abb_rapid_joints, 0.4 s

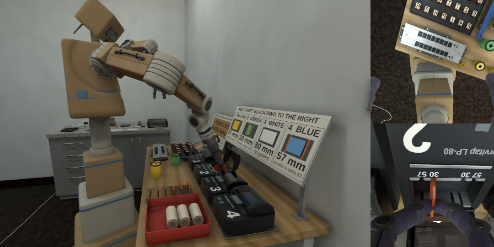R joints 48 71 -74 99 -43 -29 34, 410 -483 70, 43 -10 -90, 36 93 7, 0, tips 0 -6 145, 0 7 146. L joints 132 -12 -108 79 -70 45 -87, 347 -4 363, 0 0 -100, 0 -100 0, 126, tips 0 75 146, 0 -74 147. Torso joints 608. Base. Camera -91 -974 367, 54 83 -16, 84 -55 -1
T_ROB_R: MoveAbsJ [48.2,71.4,-74.3,98.6,-42.6,-29.3,34.4], vmax, fine, tool0;
T_ROB_R: g_MoveTo 0.0;
T_ROB_R: Set_thumb [0.0,-6.0,145.1];
T_ROB_R: Set_index [0.0,6.7,145.9];
T_ROB_L: MoveAbsJ [131.7,-12.4,-108.4,79.5,-69.6,44.6,-86.6], vmax, fine, tool0;
T_ROB_L: g_MoveTo 126.1;
T_ROB_L: Set_thumb [0.0,74.6,146.0];
T_ROB_L: Set_index [0.0,-74.0,146.6];
Set_torso [607.9];
Set_base [0.0,0.0,0.0];

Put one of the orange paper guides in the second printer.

T_ROB_R: MoveAbsJ [47.1,70.8,-74.8,97.3,-40.5,-29.3,33.2], vmax, fine, tool0;
T_ROB_R: g_MoveTo 0.1;
T_ROB_R: Set_thumb [0.0,-7.1,145.2];
T_ROB_R: Set_index [0.0,7.8,145.9];
Set_base [0.1,0.2,0.0];
